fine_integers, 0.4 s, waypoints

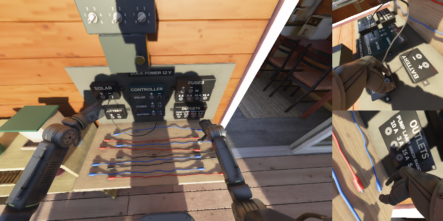R 561 -259 35, 23 -29 -93, 95 26 15, 16, tips 13 20 105, 13 60 106, 5 36 62, -8 33 55, -18 33 50. L 563 293 242, 88 31 -36, -37 93 -9, 9, tips 12 -24 104, 14 -57 106, 4 -33 71, -9 -34 55, -18 -33 50. Base. Camera 133 -4 654, 70 -4 -71, -6 -100 0
56070,-25856,3497,17081,21875,-1248,1555,1288,1991,10463,1280,5999,10554,540,3614,6244,-840,3344,5525,-1758,3309,5021,56281,29300,24193,-4225,18974,1661,884,1175,-2384,10416,1427,-5725,10578,449,-3330,7067,-868,-3421,5475,-1827,-3285,4968,0,0,0

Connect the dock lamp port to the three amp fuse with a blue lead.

56829,-25217,3715,17921,20334,-3411,0,1310,3481,10068,1437,4309,10155,541,3615,5992,-839,3365,5379,-1766,3314,4877,56290,34691,15742,-8392,19211,3468,1127,1275,-2184,10416,1308,-5674,10505,528,-3540,6482,-870,-3343,5534,-1800,-3289,4976,8,1,-2
